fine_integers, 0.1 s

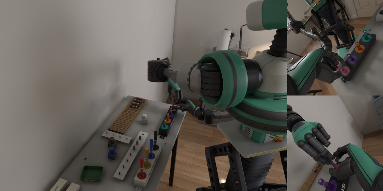R 467 163 73, 45 87 -21, 89 -46 1, 27, tips 15 26 124, 24 68 125, 7 67 125, -10 40 62, -21 39 56. L 473 166 111, -1 0 -100, 87 50 -1, 21, tips 16 -29 124, 24 -65 126, 6 -65 125, -10 -40 61, -22 -39 56. Base. Camera -552 608 840, 82 -20 -54, -24 -97 0
46713,16258,7337,-17366,-10696,-14087,2696,1548,2581,12429,2434,6811,12548,657,6744,12533,-1000,4000,6207,-2146,3918,5607,47280,16604,11053,-15726,-27139,102,2075,1551,-2928,12438,2358,-6523,12565,630,-6484,12527,-968,-4034,6133,-2177,-3896,5562,0,0,0

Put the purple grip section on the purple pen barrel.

46713,16257,7358,-17362,-10695,-14091,2627,1526,2641,12429,2424,6773,12553,623,6758,12575,-1013,4004,6356,-2095,3861,5771,47296,16608,11268,-15721,-27140,98,2024,1535,-2951,12436,2348,-6487,12543,634,-6458,12533,-970,-4028,6297,-2115,-3898,5658,14,4,0
